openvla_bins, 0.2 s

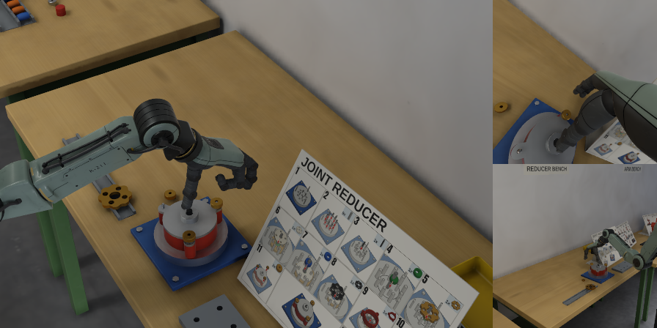R -60 53 1518, 0 76 65, 86 -33 39, 112, tips 19 -11 148, 30 119 151, 8 122 150, -14 49 80. Base. Camera 1975, 0 -76 -66

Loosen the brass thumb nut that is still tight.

128 128 129 128 150 147 208 128 133 128 128 123 128 128 123 128 128 128 128 128 128 128
